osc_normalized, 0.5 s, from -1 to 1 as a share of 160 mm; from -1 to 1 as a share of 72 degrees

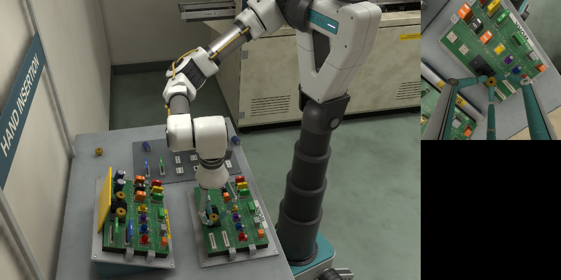R 433 107 65, -2 0 -100, -4 100 0, 20, tips 0 -16 201, 16 6 201, -13 9 201. Base. Camera 757 748 892, -35 -71 -61, -89 45 -1

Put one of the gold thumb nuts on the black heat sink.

[0.002, 0.002, 0.033, -0.002, -0.002, 0.002, 0.94, 0.000, 0.000, 0.000, 0.000, 0.000, 0.000, 0.000, 0.000, 0.000, 0.000, 0.000, 0.000]
